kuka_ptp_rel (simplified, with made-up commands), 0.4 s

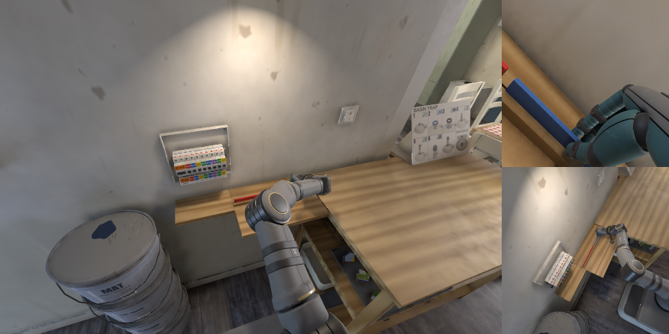R joints -8 70 -64 85 -55 -59 83, 604 -245 881, 28 -1 -96, 96 -1 28, 4, tips 13 30 105, 18 46 106, 3 48 105. Torso joints 543. Base. Head -17 38. Camera 22 133 1527, 75 -23 -62, -29 -96 0

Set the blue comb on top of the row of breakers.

PTP_REL {A1 -0.88, A2 -3.00, A3 -1.95, A4 0.34, A5 -3.66, A6 -0.59, A7 2.79}
GRIP(0.0)
